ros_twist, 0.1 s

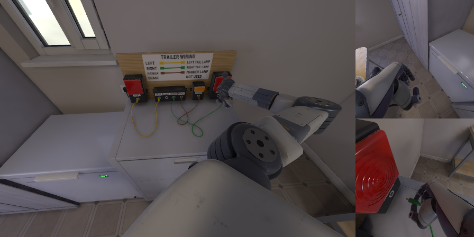R 253 -755 38, 50 -20 -84, -73 -63 -27, 2, tips 18 34 106, 19 58 107, 6 45 64, -11 43 57, -22 42 52. L 474 348 174, 11 -38 -92, -81 -57 14, 10, tips 17 -29 107, 17 -65 108, 7 -44 74, -10 -40 66, -21 -39 60. Base. Head -53 46. Camera 99 -65 546, 42 -56 -72, -80 -60 0

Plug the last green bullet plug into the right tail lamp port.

right_twist: {linear: {x: 0.000, y: 0.000, z: 0.000}, angular: {x: 0.00, y: 0.00, z: 0.00}}
right_gripper: {position: 0.000}
right_thumb: {thumb_x: 0.000, thumb_y: 0.000, thumb_z: 0.000}
right_index: {index_x: 0.000, index_y: 0.000, index_z: 0.000}
right_middle: {middle_x: 0.000, middle_y: 0.000, middle_z: 0.000}
right_ring: {ring_x: 0.000, ring_y: 0.000, ring_z: 0.000}
right_little: {little_x: 0.000, little_y: 0.000, little_z: 0.000}
left_twist: {linear: {x: 0.000, y: 0.000, z: 0.000}, angular: {x: 0.00, y: 0.00, z: 0.00}}
left_gripper: {position: 0.010}
left_thumb: {thumb_x: 0.000, thumb_y: 0.000, thumb_z: 0.000}
left_index: {index_x: 0.000, index_y: 0.000, index_z: 0.000}
left_middle: {middle_x: 0.000, middle_y: 0.000, middle_z: 0.000}
left_ring: {ring_x: 0.000, ring_y: 0.000, ring_z: 0.000}
left_little: {little_x: 0.000, little_y: 0.000, little_z: 0.000}
cmd_vel: {linear: {x: 0.000, y: 0.000}, angular: {z: 0.00}}
head: {pan: 0.00, tilt: 0.00}
